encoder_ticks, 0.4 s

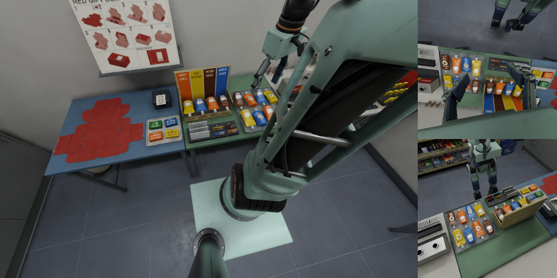R joints 16 3 -11 108 0 70 -51, 377 -180 400, -1 0 -100, -39 92 0, 101. Torso joints 437. Base. Camera -15 122 757, 49 -10 -87, -20 -98 0
2230,2080,1917,3274,2050,2841,1473,101,437,0,0,2048

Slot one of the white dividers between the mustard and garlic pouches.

2155,2141,1996,3370,2053,2680,1379,67,437,0,0,2048
